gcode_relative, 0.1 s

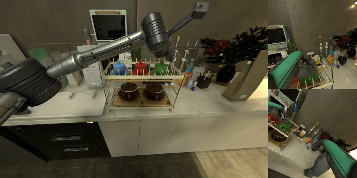R 377 -399 423, 17 0 -98, 98 0 17, 76, tips 15 1 124, 24 92 126, 6 93 125, -10 40 66, -22 39 60. L 542 -167 349, 30 -57 -76, -94 -7 -32, 0, tips 15 -42 124, 24 -53 126, 6 -55 125, -10 -43 56, -22 -42 51. Base. Head 0 30. Camera 137 0 473, 81 0 -58, 0 -100 0

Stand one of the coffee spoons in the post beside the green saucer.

T2 G91 G1 X0.1 Y-0.1 Z-2.0
